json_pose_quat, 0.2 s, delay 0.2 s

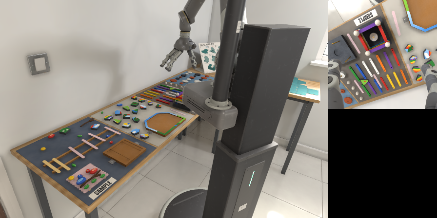R 513 -60 1066, 0 0 -100, -2 100 0, 152, tips 0 -93 176, 30 125 157, 0 90 178, -30 124 157. Base. Camera -552 645 1414, 78 -43 -45, -46 -88 4
{"arm": {"position": [0.513, -0.060, 1.066], "rotation": [0.000, -0.010, 1.000, 0.000], "gripper": 0.152, "thumb": [0.000, -0.093, 0.176], "index": [0.030, 0.125, 0.157], "middle": [0.000, 0.090, 0.178], "ring": [-0.030, 0.124, 0.157]}, "base": [0.000, 0.000, 0.000]}

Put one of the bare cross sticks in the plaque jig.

{"arm": {"position": [0.470, 0.042, 1.047], "rotation": [0.000, -0.033, 0.999, 0.006], "gripper": 0.129, "thumb": [0.000, -0.076, 0.176], "middle": [0.000, 0.072, 0.178], "ring": [-0.030, 0.124, 0.158]}}
